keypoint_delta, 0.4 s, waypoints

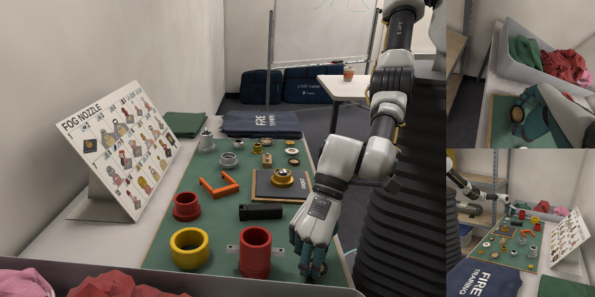R 176 461 448, 0 100 0, -60 0 -80, 37, tips 15 20 124, 24 72 125, 6 71 125, -10 40 62, -21 40 56. Base. Camera 490, -1 42 91, 100 2 0

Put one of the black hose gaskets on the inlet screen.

R501480510492500499504500501t500502499i499499500m500499500r500501501l501501500 B500500500
